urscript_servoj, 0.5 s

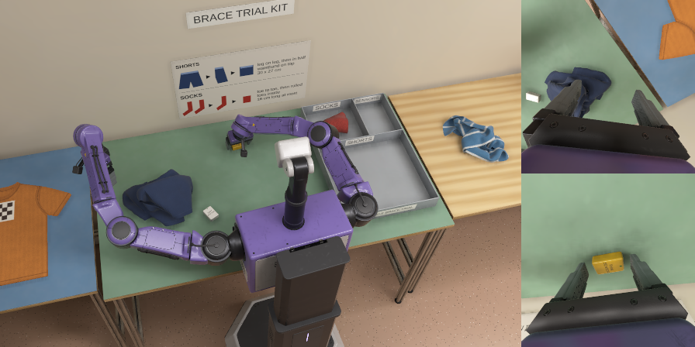R joints 108 -1 53 62 88 64 -140, 651 12 29, 38 1 -93, -4 100 0, 76. L joints 110 71 92 69 -32 -147 3, 493 550 222, 0 0 -100, 82 58 0, 92. Torso joints 645. Base. Camera -767 381 1770, 57 -19 -80, -30 -95 1
servoj([1.8815, -0.0157, 0.9175, 1.0889, 1.5405, 1.1165, -2.4398]) # right
rq_move(49) # right
servoj([1.9265, 1.2391, 1.6092, 1.2111, -0.5521, -2.5740, 0.0562]) # left
rq_move(5) # left
set_torso([0.645])
set_base([0.000, 0.000, 0.0000])

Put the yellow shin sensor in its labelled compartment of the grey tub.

servoj([1.8548, -0.0192, 0.9168, 1.0625, 1.5422, 1.1054, -2.4507]) # right
